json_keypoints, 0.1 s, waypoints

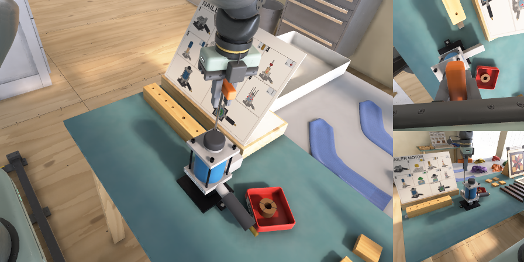R 569 -23 1093, 0 0 -100, 94 -35 0, 19. Camera 200 -342 1474, 49 51 -71, 78 -62 9
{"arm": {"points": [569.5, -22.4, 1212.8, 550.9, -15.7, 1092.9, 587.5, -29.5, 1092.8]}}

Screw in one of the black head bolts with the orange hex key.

{"arm": {"points": [569.4, -22.2, 1210.3, 559.9, -19.0, 1090.3, 578.6, -26.0, 1090.3]}}
